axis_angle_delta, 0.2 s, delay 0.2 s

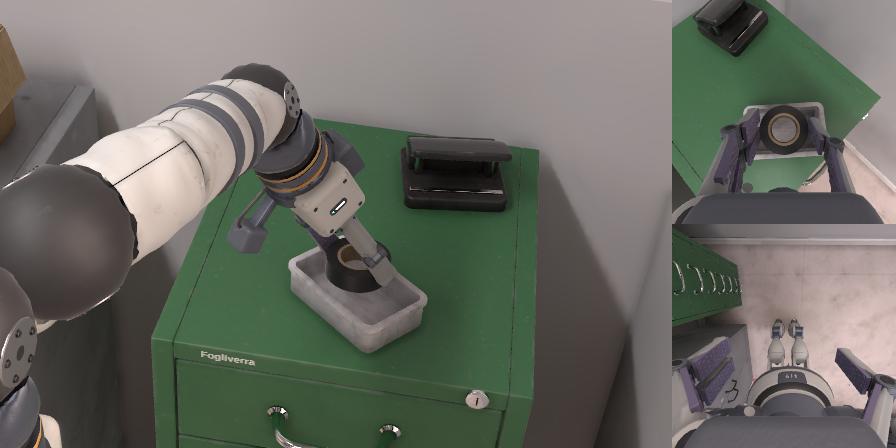R 280 27 185, 0 0 -100, 0 -100 0, 120. L 400 545 75, 37 38 -85, 72 -69 0, 61. Camera 467 -279 736, -9 79 -61, 99 16 6

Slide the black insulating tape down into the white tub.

left position: 0.0 0.0 -0.6; gripper: 5.0
